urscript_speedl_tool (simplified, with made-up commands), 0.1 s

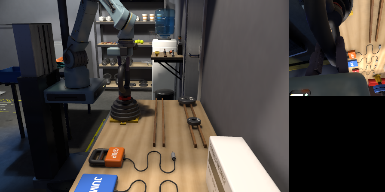R -79 193 982, 0 100 0, 99 0 -16, 22. Base. Camera 424, 0 31 95, 100 1 0

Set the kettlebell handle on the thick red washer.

speedl(in_tool([-0.009, 0.000, 0.000, 0.03, 0.04, 0.71]), a=5)
rq_move(255)
set_base([0.000, 0.000, 0.00])
